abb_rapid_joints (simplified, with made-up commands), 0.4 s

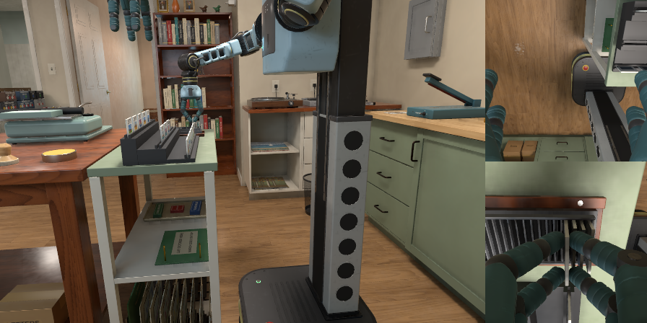R joints 84 86 -101 122 -99 75 35, 367 -354 870, -1 1 -100, -100 -2 1, 1, tips 19 -8 131, 19 9 131, -19 9 132, -19 -8 131. L joints 121 60 -100 105 -71 102 -45, 438 269 1114, 0 0 -100, 0 -100 0, 112, tips 19 66 131, 19 -66 131, -19 -66 131, -19 66 131. Torso joints 695. Base. Camera 293 964 1005, -9 -97 -24, -99 10 -2
T_ROB_R: MoveAbsJ [83.9,86.2,-101.5,121.6,-99.1,75.4,35.2], v10, fine, tool0;
T_ROB_R: g_MoveTo 1.3;
T_ROB_R: Set_thumb [18.7,-8.0,130.8];
T_ROB_R: Set_index [18.6,9.5,131.2];
T_ROB_R: Set_middle [-18.6,9.1,131.5];
T_ROB_R: Set_ring [-18.6,-8.5,131.0];
T_ROB_L: MoveAbsJ [120.7,60.4,-99.8,105.1,-70.9,102.5,-44.5], v10, fine, tool0;
T_ROB_L: g_MoveTo 111.7;
T_ROB_L: Set_thumb [18.6,66.1,131.0];
T_ROB_L: Set_index [18.6,-66.1,131.1];
T_ROB_L: Set_middle [-18.6,-66.1,131.1];
T_ROB_L: Set_ring [-18.6,66.1,131.0];
Set_torso [695.1];
Set_base [0.0,0.0,0.0];

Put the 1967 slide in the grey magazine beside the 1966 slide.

T_ROB_R: MoveAbsJ [86.0,77.6,-99.0,121.3,-96.9,79.5,43.1], v150, fine, tool0;
T_ROB_R: g_MoveTo 16.9;
T_ROB_R: Set_thumb [18.7,-16.5,130.3];
T_ROB_R: Set_index [18.6,16.2,130.8];
T_ROB_R: Set_middle [-18.6,16.8,130.5];
T_ROB_R: Set_ring [-18.6,-16.5,130.5];
T_ROB_L: MoveAbsJ [120.6,60.4,-99.8,105.0,-71.0,102.4,-44.6], v10, fine, tool0;
Set_base [-0.1,-0.1,0.0];
